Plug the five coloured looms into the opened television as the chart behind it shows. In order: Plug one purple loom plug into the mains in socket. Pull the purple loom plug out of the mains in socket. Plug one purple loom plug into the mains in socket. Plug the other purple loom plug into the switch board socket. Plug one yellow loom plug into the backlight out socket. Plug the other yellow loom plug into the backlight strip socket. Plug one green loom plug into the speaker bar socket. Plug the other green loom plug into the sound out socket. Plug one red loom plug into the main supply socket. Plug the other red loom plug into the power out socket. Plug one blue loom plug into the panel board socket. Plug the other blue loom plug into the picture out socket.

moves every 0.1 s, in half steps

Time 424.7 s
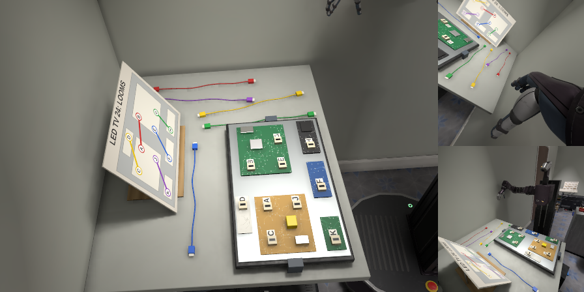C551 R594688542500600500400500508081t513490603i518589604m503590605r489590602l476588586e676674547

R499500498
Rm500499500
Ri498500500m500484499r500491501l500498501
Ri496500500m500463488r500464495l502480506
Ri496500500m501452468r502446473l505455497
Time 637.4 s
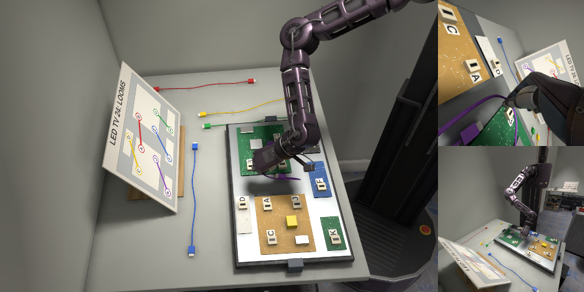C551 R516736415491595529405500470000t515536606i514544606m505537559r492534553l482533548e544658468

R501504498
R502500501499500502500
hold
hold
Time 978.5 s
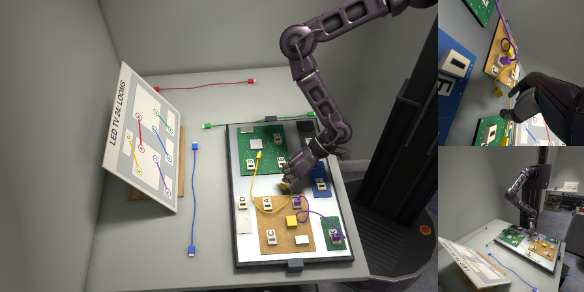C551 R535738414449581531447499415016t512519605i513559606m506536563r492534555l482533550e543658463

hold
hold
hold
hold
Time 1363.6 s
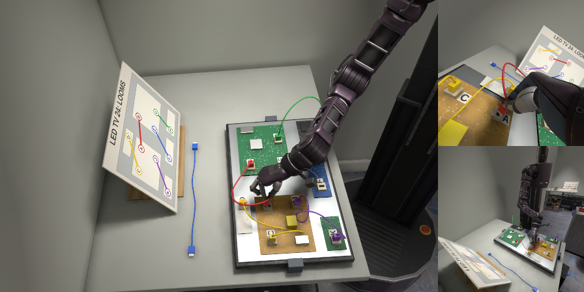C551 R518735392489597480401490505000t513534605i514543605m505550587r492536547l482535543e582689458

Rm499501502
Rm500501502
Rm500501502
Rm500501502
Rm500501502
Rm500501502
Rm500501502
Rm500496501
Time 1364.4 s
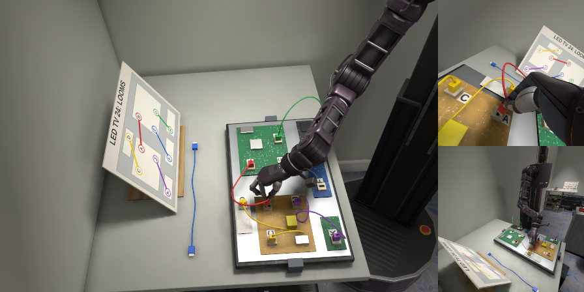C551 R518735392489597480401490505001t513534605i514543605m504552593r492536547l482535543e582689458

Rm500496501
hold
Rm500499502
hold
Rm500501502
Rm500501502
Rm500501502
Rm500501502
Rm500501502
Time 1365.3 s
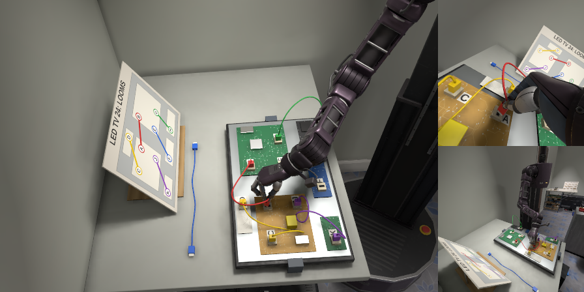C551 R518735392489597480401490505000t513534605i514543605m504550598r492536547l482535543e582689458

Rm500501502
Rm500501502
Rm500502502
Rm500497501
Rm500502502
Rm500502502
Rm500504503
Rm500503502
Rm500502502
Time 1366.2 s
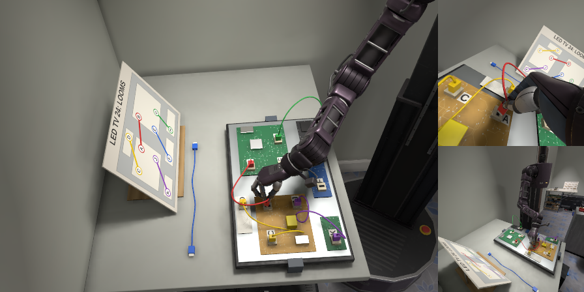C551 R518735392489597480401490505002t513534605i514543605m504555603r492536547l482535543e582689458

Rm500503502
hold
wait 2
R504506501489506501500
R503506503481510501500
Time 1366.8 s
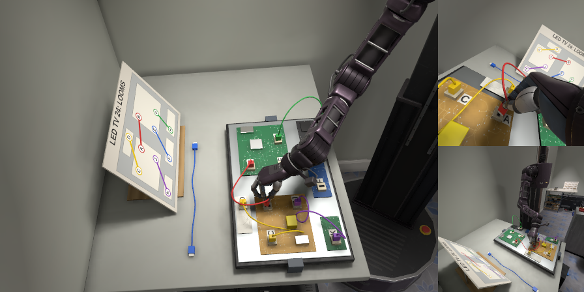C551 R518735392488596476401490508003t513534605i514543605m504557605r492536547l482535543e582690458

R503506505477514501500
R503506505475514501500
R503506503475514501500
R503506503475514501500
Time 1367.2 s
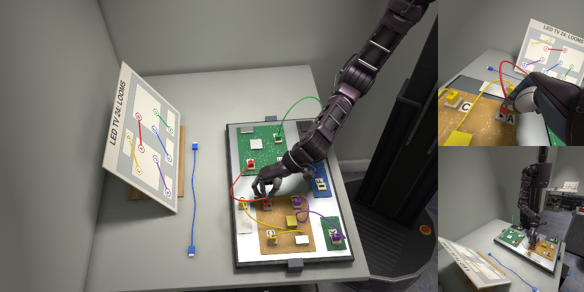C551 R518735392485591460402492519003t513534605i514543605m504557605r492536547l482535543e586691461

R503506503477514501500
R504506501475514501500
R504506501475514501500
R504506501475514501500e511502512
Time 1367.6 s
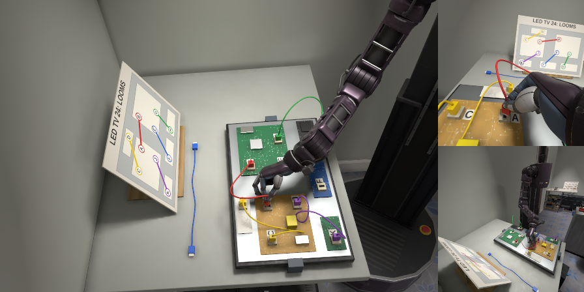C551 R518735393480582447405496530003t513534605i514543605m504557605r492536547l482535543e591692461

R503506503477514501500e501500517
R503506503477514499500e500498515
R504504501485508500500
R502504499494504500500
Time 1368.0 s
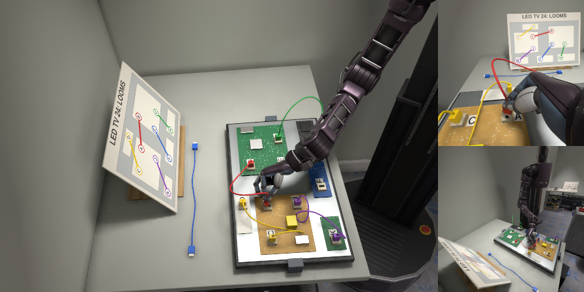C551 R518735393475575438407500537003t513534605i514543605m504557605r492536547l482535543e591692464

hold
hold
hold
Rm500496501
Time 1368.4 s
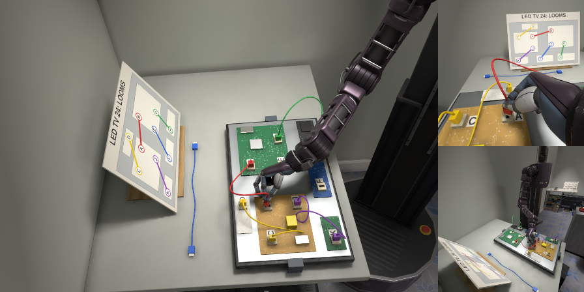C551 R518735393475574438407500537003t513534605i514543605m504557605r492536547l482535543e592692464

hold
hold
Rm500495500
Rm500495499
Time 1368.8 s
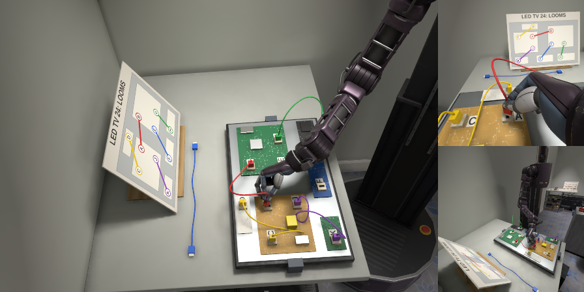C551 R518735393475574438407500537001t513534605i514543605m504551606r492536547l482535543e592692464

hold
Rm500496499
Rm500494498
hold
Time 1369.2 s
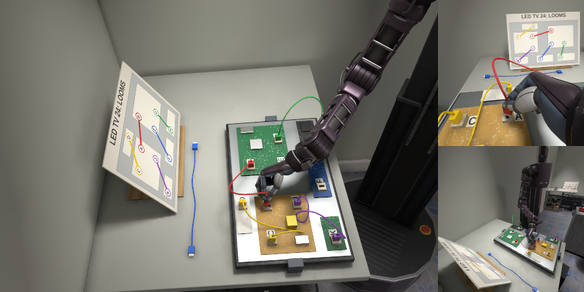C551 R518735393475574438407500537000t513534605i514543605m503549606r492536547l482535543e592692464

Rm500493497
Rm500493497
hold
hold
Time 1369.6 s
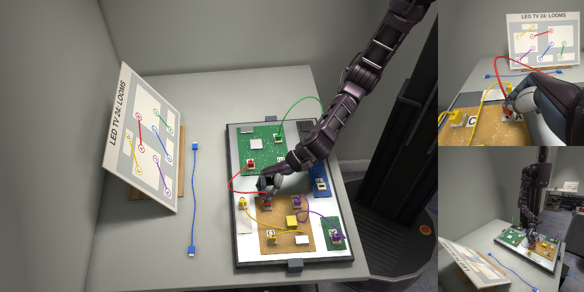C551 R518735393475574438407500537000t513534605i514543605m503547605r492536547l482535543e592692464

hold
hold
R505502497500508500500e497500495
R505502497500518500500e500502487
R503502497500524500500
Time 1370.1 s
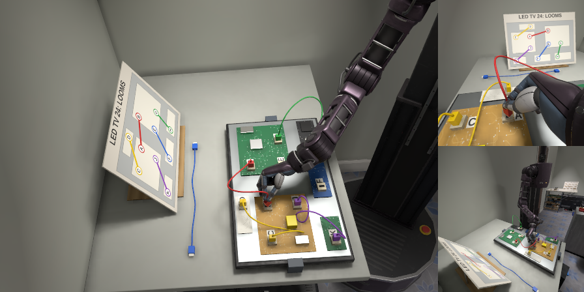C551 R518735393472574439410500543000t513534605i514543605m503546605r492536547l482535543e592692463

R504502495500526500500m501502501
R506502495502528501500m501504501
R506502495502528501500m501505502
R505502497500530500500m501504501
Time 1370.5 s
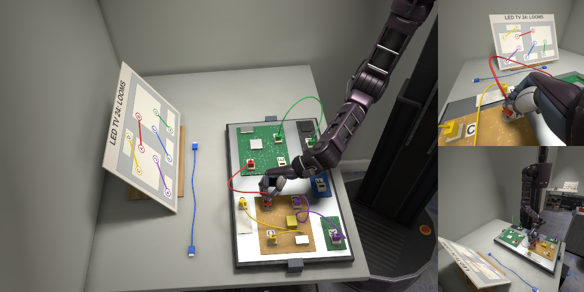C551 R518735393461575446419500559000t513534605i514543605m504550606r492536547l482535543e595693455

R503502497500530500500m500501500
R503502497500528500500m499498499e498494466
R503502497500528500500m499497499e487492473
R503502497502526501500
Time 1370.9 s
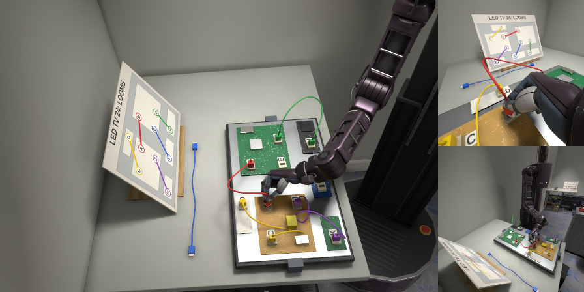C551 R518735393451574455433500574000t513534605i514543605m503550606r492536547l482535543e596692448

R503502497502522501500m500497499
R505500497500514500500m500496499
Rm500494498
hold
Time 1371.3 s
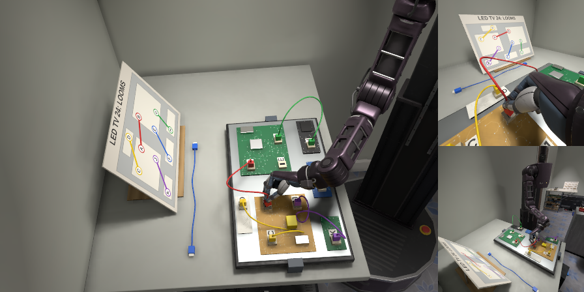C551 R519735393446575461441500581000t513534605i514543605m503548605r492536547l482535543e596691444

R501500498m500495499
R501500498m501496499
Rm501498499
hold
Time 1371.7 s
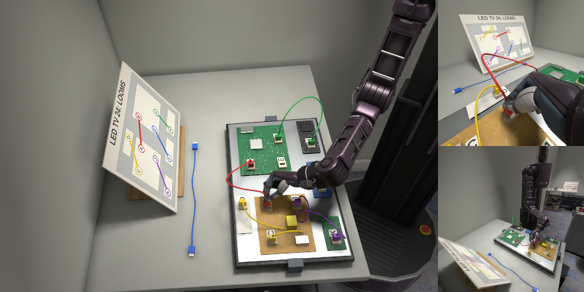C551 R518735393446575461441500581000t513534605i514543605m504547606r492536547l482535543e596691444

Rm501500499
Rm501501499
Rm500501499
hold
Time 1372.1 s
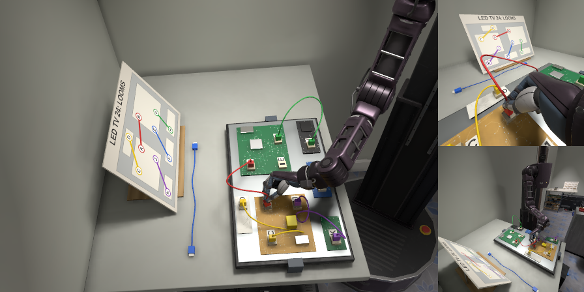C551 R518735392446575461441500581000t513534605i514543605m504548605r492536547l482535543e596691444

R501502498m499500500
hold
hold
hold
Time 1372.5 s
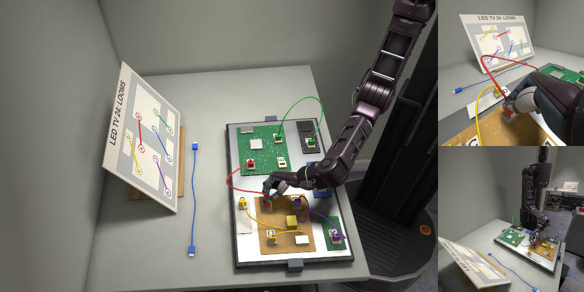C551 R518736392446574461441500581000t513534605i514543605m503549605r492536547l482535543e595691444

R502502501498502501500
R500502500494502505500
R500502500492504506500
R500502500492504506500
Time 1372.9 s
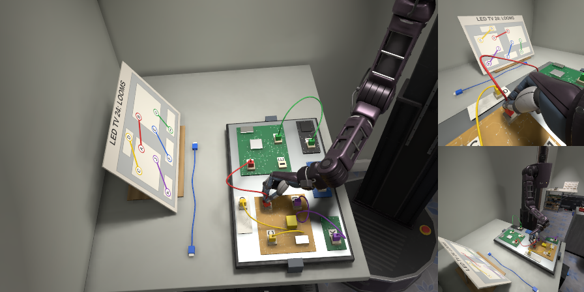C551 R518736392444572459442501582000t513534605i514543605m503549605r492536547l482535543e596691444

R500502500491504508500
R500502500492502506500m500499501
R502502499494502505500m500498501
R502502499m500496500
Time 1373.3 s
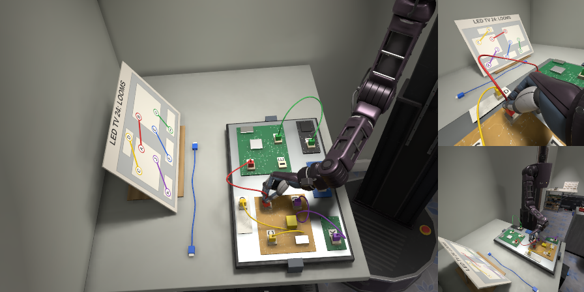C551 R518736392440567457444503583000t513534605i514543605m503548606r492536547l482535543e596691444

R502504499
R502504499
Rm500497498
hold
Rm501498498
hold
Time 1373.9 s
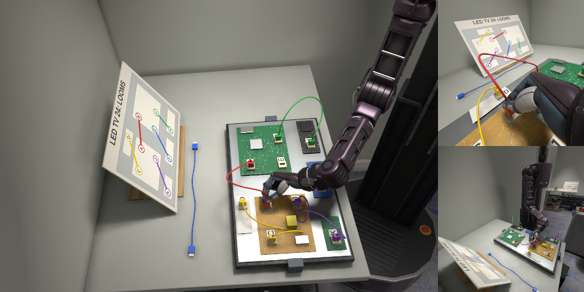C551 R518736392440567457444503583000t513534605i514543605m503548605r492536547l482535543e596691444

hold
R504502499501498498500
R504502499503498497500
R506502500504498495500
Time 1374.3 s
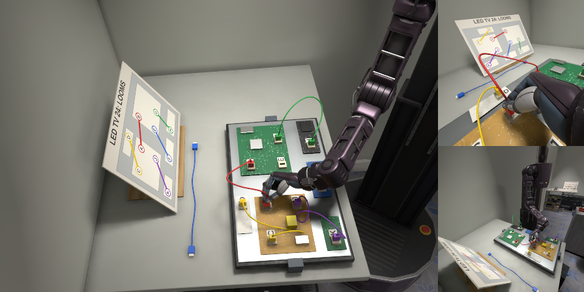C551 R518736392441568457443503582000t513534605i514543605m504548605r492536547l482535543e596692444

R506504500504498495500
R506504500504496493500
R506504500507494492500
R508504500507494492500
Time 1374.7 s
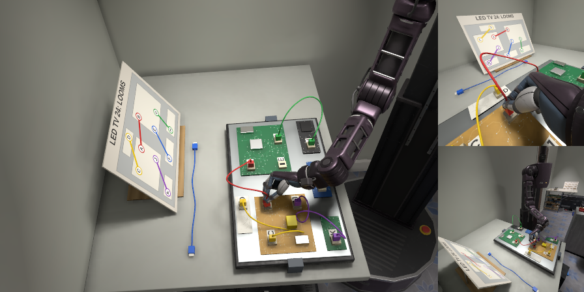C551 R518736392445572457441503581000t513534605i514543605m504548605r492536547l482535543e596692445

R509504498507494492500
hold
hold
R504506499501500498500m499499500
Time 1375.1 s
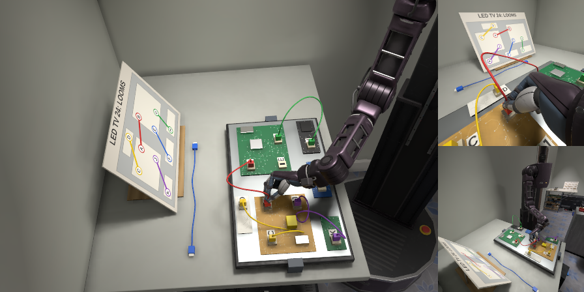C551 R519736392448574458440503580000t513534605i514543605m504548605r492536547l482535543e596692445

hold
Rm499499501
R502506499m499499501
hold
Rm500499499
Rm501499498
Rm501501499
R502504499499500502500m501501499
